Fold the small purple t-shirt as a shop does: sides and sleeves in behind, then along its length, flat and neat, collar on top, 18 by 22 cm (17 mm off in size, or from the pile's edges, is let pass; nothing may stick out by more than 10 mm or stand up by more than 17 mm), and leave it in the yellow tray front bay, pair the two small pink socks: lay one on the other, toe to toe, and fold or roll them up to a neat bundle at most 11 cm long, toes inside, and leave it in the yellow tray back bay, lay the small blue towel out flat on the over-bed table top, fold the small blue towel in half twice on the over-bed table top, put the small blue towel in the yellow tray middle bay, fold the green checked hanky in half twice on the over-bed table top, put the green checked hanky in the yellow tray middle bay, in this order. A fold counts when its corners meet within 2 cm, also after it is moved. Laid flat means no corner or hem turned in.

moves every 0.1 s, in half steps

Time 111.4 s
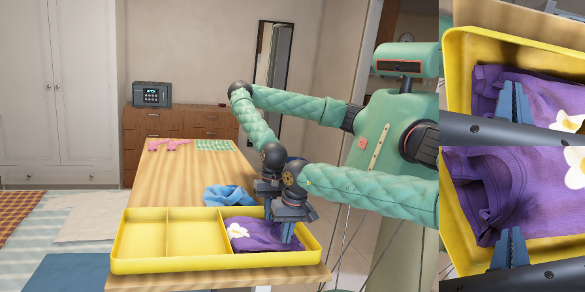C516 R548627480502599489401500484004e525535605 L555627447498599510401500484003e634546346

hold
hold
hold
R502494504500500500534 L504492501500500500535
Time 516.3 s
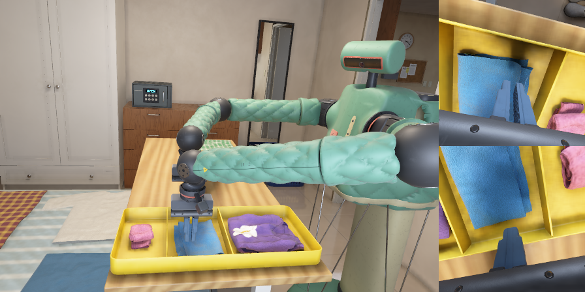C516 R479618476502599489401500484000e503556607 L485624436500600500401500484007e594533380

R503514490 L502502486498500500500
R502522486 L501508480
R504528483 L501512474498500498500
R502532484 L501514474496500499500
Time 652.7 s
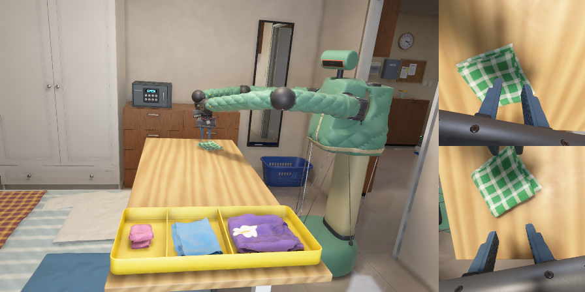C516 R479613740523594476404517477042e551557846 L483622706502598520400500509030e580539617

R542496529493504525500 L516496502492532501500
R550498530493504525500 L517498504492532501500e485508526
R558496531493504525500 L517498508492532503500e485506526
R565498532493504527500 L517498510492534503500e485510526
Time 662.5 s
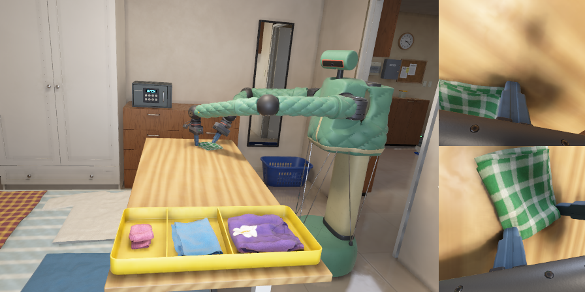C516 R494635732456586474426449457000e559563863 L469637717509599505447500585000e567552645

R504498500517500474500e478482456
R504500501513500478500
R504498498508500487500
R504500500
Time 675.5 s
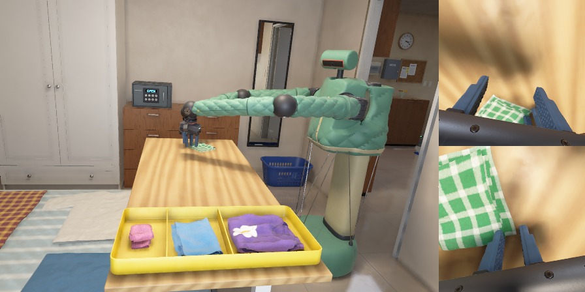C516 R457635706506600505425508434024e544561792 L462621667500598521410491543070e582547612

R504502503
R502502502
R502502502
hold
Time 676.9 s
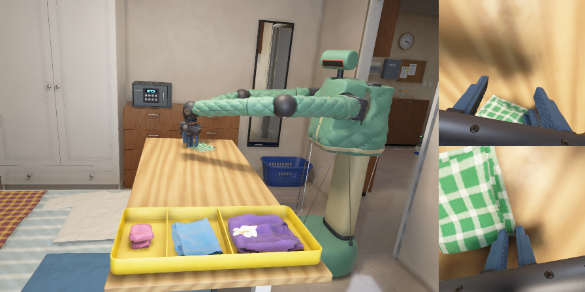C516 R458636707502600502425503434014e544561796 L462621667500598521410491543070e582547613

R502496504486500516500
R502496504482500520500
R502494502480500521500e501510540
R502494502480500521500
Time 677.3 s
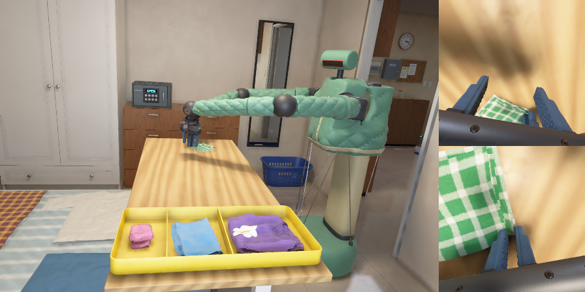C516 R458635707488599489426484434013e544560809 L463621667500598521410491543070e582547613

R502496502481500523500
R502494502482500520500
R502496502484500518500
R502496502486500514500
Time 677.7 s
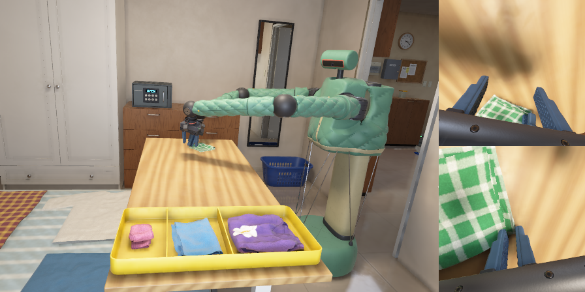C516 R459635707474594478430466438013e545561821 L463621667500598521410491543070e582547613

R504496501491500509500
R502498502
hold
hold
hold
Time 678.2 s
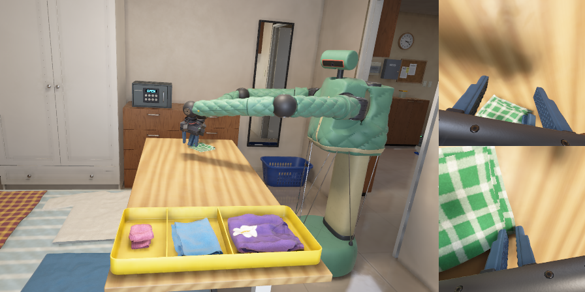C516 R459635707472593475431462439013e546561824 L462621667500598521410491543070e582547613

hold
R504494503500500500540
R505486505500500500540 L504496501
R507474507500500500540 L506498501
R513462508500500498540 L510498501
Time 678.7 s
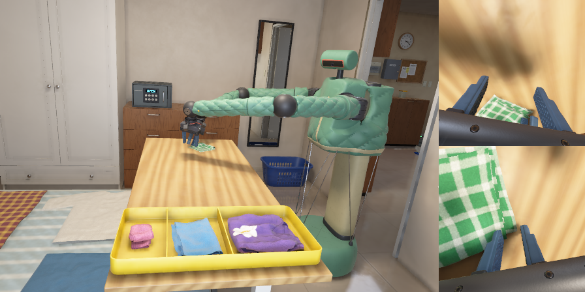C516 R459632708472593475431462439038e546560825 L463622667500598521410491543070e582547612

R527454507503500494532 L512498499500500502500
R538454501507500489500 L514498498502500502500
R539462491508498485500 L514498498
R532476486510498481500 L514500498502500500500
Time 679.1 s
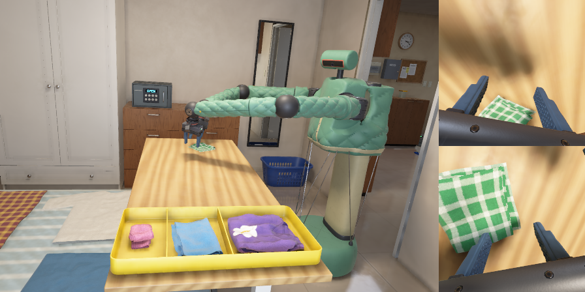C516 R466624707479595479428470437070e546555826 L465622666500597522410490542070e584547609

R528486482511498478500 L514500498
R526488479511500476500 L514502496502500500500
R524490479511500478500 L514500498
R524492479509500479500 L514498498e493510511
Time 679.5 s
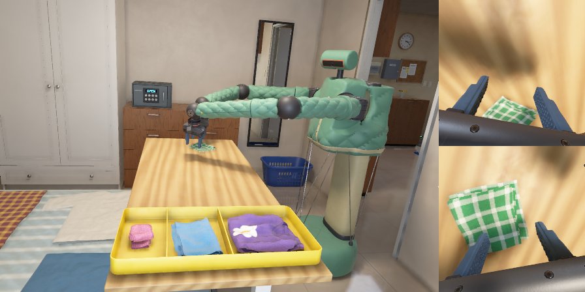C516 R471622703495599486425487435070e545553816 L468623666500597524410489542070e586548606

R520494481508500483500 L514496500e493510511
R516496486506500487500 L510496501502500500500e492512513
R511496493505500491500 L506498501e488514518
R505498495503500494500 L504498501e488518518
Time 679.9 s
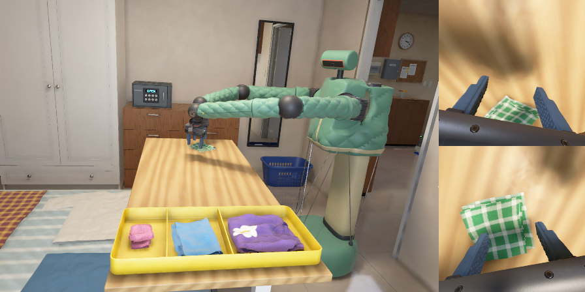C516 R474621699505599492424499435070e544554808 L469623665500597525410489542070e587547605

R502496500
hold
hold
hold
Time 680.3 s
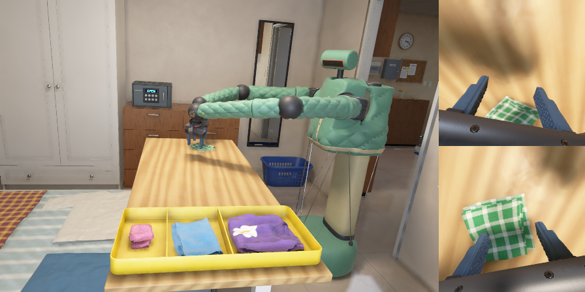C516 R474621699507599492424500435070e544554807 L470623665500597525410489542070e587547605

R503496508498502500480 L502496504498500502490
R502494518498504500500 L503496508498502502500
R502490534496506500500 L504496514496504500500
R504486548492508503500 L505496522494506501500
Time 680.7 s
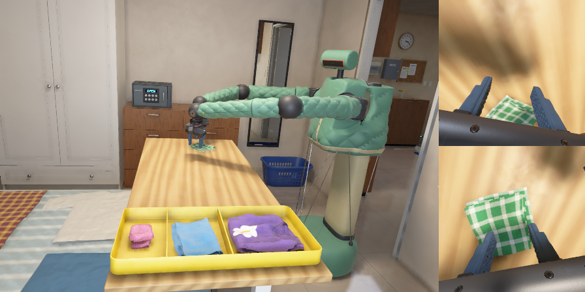C516 R474620704506599490422498437050e544553812 L470623667500597523411489544060e587547605

R508482564490512503500 L506496530494508503500
R511480575488516503500 L506496533492510503500
R516480579486518504500e515506589 L508494535492512503500
R520482580487518506500 L509496537492512503500
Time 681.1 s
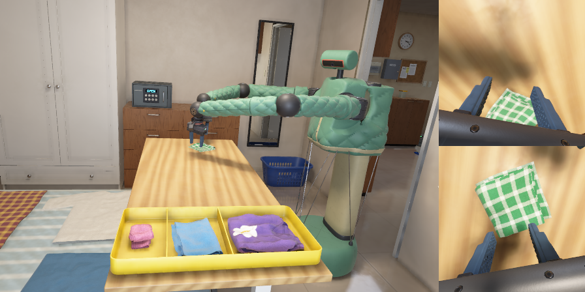C516 R477617719501598480415490448050e547553832 L471623674499598518415490552060e585545608

R528484577485516508500 L509496537492512503500e475500539
R535488574485516510500 L509496537492512503500
R545494569488516514500 L509496539492512503500
R550498562488516514500 L509498539492512501500
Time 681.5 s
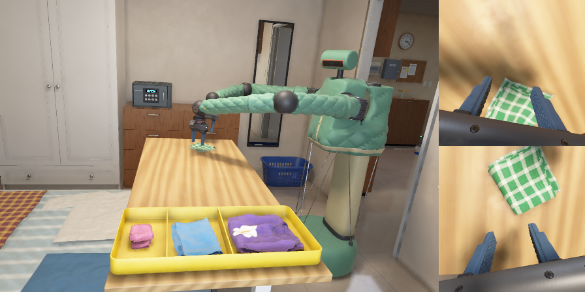C516 R485615735489595471411477460050e555553856 L472623682499599512420492560060e582543612

R556498560488514514500 L509498537492512501500
R559498555488514514500 L511498537494512503500
R565500548490512515500 L511498539494512501500
R566500544492510515500e542510565 L511496537496512500500e479506539
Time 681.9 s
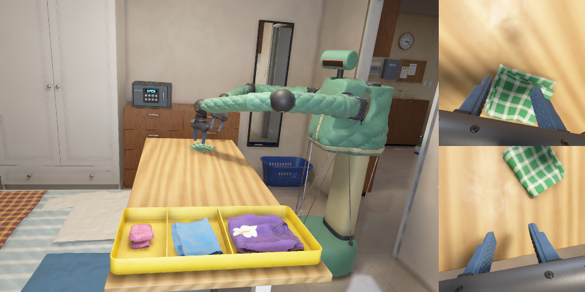C516 R498616747475590465411464471050e566555877 L474623691499600507426494567060e580542617

R570500544492510515500e544508563 L511500537496512500500e477506541
R569500540492508515500e543512557 L511500537494512501500e479506541
R573502537494508515500 L513502539494512499500
R574504531494508515500 L512502535496512499500
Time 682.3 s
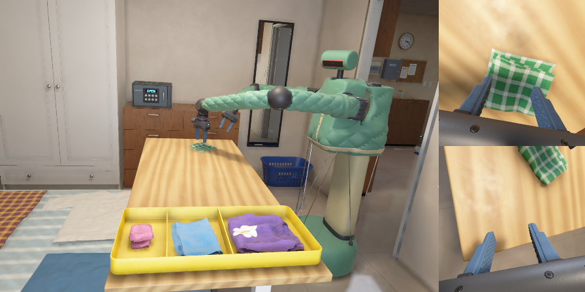C516 R513617756462584462415452480050e578556892 L476624699500600503433497574060e577540622

R576504527496508515500 L512508535496512499500
R578504525496506515500 L510510533496510500500
R577504523496506515500e539520537 L509518525496508500500
R577506521496506517500e536518534 L508526517
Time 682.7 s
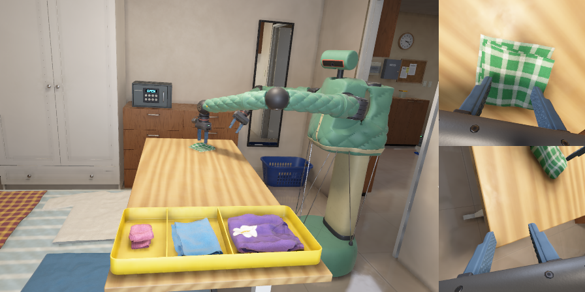C516 R530618761450578461420442486050e588560902 L478628706500600500438500579060e575541627

R568504514498504514500 L505526505
R554504509499502510500 L502524498500500500500
R535502504499502506500 L502514498
R524502501 L502510500
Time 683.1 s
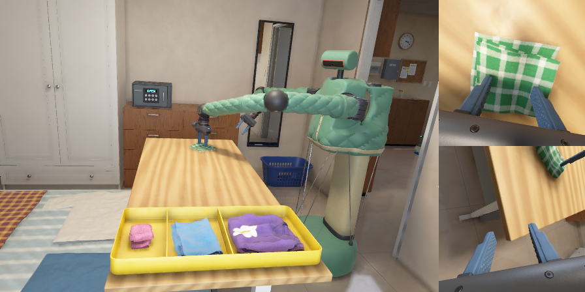C516 R539619763444573461424436488050e594563907 L478633707500600500438500579060e574545628

R512498500500500502500 Le492510517
hold
hold
L504498498
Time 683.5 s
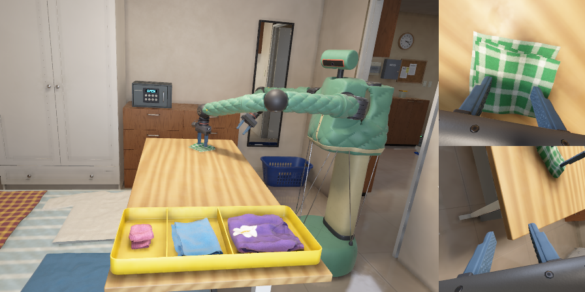C516 R540619764444573461424436488050e594563907 L478633707500600500438500579060e574544629

hold
hold
R501498496 L502496498
R503498494 L503496494
hold
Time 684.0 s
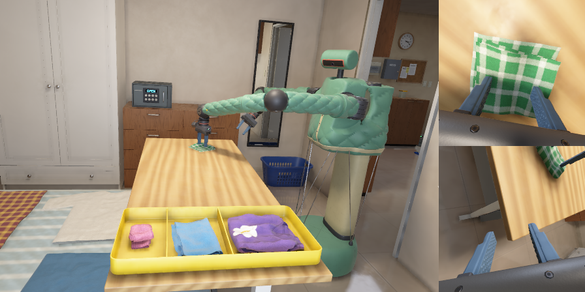C516 R540619763444573461424436488050e594563907 L478633706500600500438500579060e574544628

hold
hold
L502502500
L502506500
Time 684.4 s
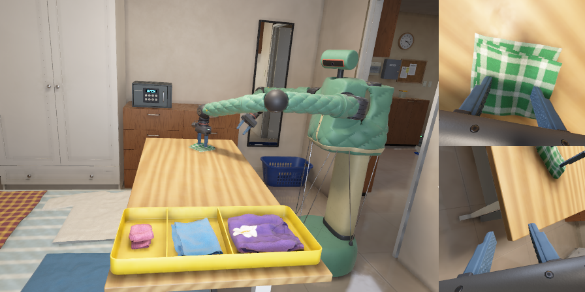C516 R540619763444573461424436488050e594563907 L478634706500600500438500579060e574544628

L502508498
L502506498
L502504498
R502496498 L502502500
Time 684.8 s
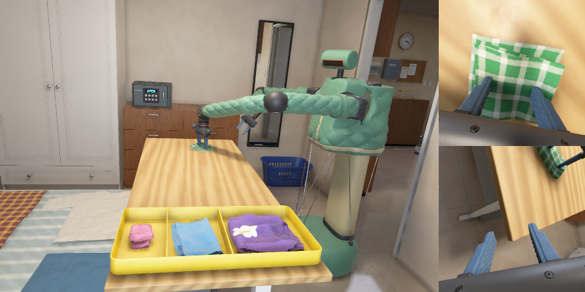C516 R540619763444573461424436488050e594563907 L478635706500600500438500579060e574546628

L504502500
hold
L502500498
hold
